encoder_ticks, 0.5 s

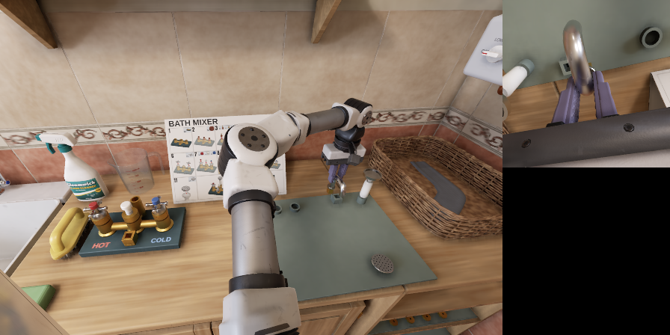R joints -40 109 102 72 69 84 -64, 858 55 1014, 1 0 -100, -58 81 0, 18. Torso joints 669. Base. Head 28 37. Camera 247 41 1474, 70 37 -61, 47 -88 0
1589,3286,3214,2864,2828,3008,1320,18,669,0,0,2048,2365,2473

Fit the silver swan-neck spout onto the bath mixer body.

1352,3306,3113,3060,2839,3037,1340,0,668,0,0,2048,2365,2473
